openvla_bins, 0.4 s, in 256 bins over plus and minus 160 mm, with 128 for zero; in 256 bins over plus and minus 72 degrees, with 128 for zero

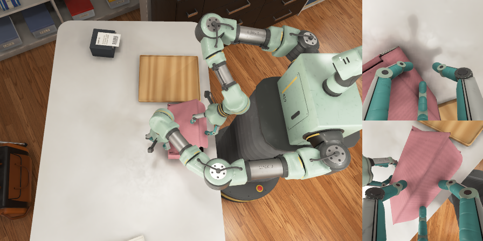R 90 10 1178, -47 32 82, 88 14 45, 75, tips 0 -45 147, 39 23 147, -39 23 146. L -90 86 1225, -8 35 93, -100 1 -9, 47, tips 0 32 147, 28 -15 147, -28 -16 146. Base. Camera 2100, 8 -36 -93

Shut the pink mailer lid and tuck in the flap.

111 131 134 128 144 122 133 128 128 128 128 128 128 128 128 128 130 128 128 128 128 128 86 128 128 128 128 128 128 128 128 128 128 128 128
